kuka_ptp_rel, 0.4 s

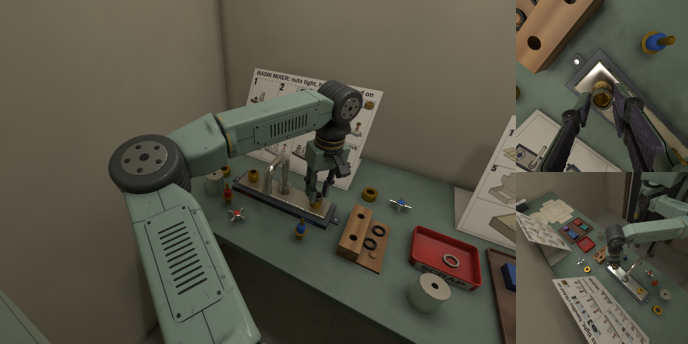R joints -69 104 83 101 75 94 102, 700 145 81, 0 0 -100, -70 71 0, 30. Torso joints 584. Base. Head 31 40. Camera 229 44 524, 66 40 -64, 52 -86 0

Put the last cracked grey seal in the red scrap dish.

PTP_REL {A1 1.29, A2 1.92, A3 -1.65, A4 -0.72, A5 -2.16, A6 1.32, A7 -3.11}
GRIP(19.7)
